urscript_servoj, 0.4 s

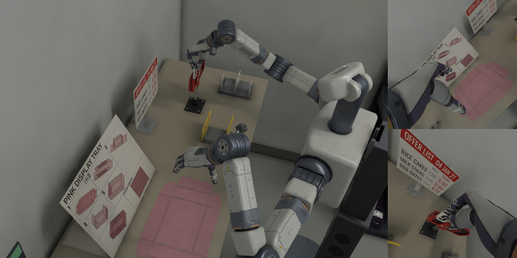R joints 82 23 -44 79 47 -96 24, 687 -152 1130, 7 -5 -100, 98 20 6, 0, tips 16 39 124, 25 52 125, 6 53 125, -10 43 56, -22 42 51. L joints -3 92 53 123 98 -100 35, 368 385 1185, 0 0 -100, -100 0 0, 96, tips 15 12 123, 21 -106 124, 4 -106 125, -13 -107 122, -28 -104 102. Torso joints 646. Base. Camera -9 1149 2219, 33 -63 -70, -86 -50 4
servoj([1.4381, 0.4028, -0.7688, 1.3821, 0.8126, -1.6723, 0.4136]) # right
rq_move(255) # right
set_thumb([0.016, 0.039, 0.124]) # right
set_index([0.025, 0.052, 0.125]) # right
set_middle([0.006, 0.053, 0.125]) # right
set_ring([-0.010, 0.043, 0.056]) # right
set_little([-0.022, 0.042, 0.051]) # right
servoj([-0.0517, 1.6009, 0.9184, 2.1477, 1.7126, -1.7420, 0.6100]) # left
rq_move(0) # left
set_thumb([0.015, 0.012, 0.123]) # left
set_index([0.021, -0.106, 0.124]) # left
set_middle([0.004, -0.106, 0.125]) # left
set_ring([-0.013, -0.107, 0.122]) # left
set_little([-0.028, -0.104, 0.102]) # left
set_torso([0.646])
set_base([0.000, 0.000, 0.0000])

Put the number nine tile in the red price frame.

servoj([1.3562, 0.4401, -0.7591, 1.4204, 0.8286, -1.6125, 0.4312]) # right
set_thumb([0.018, 0.051, 0.120]) # right
set_index([0.022, 0.044, 0.122]) # right
set_middle([0.005, 0.048, 0.122]) # right
set_ring([-0.011, 0.043, 0.056]) # right
set_base([0.000, 0.000, -0.0002])
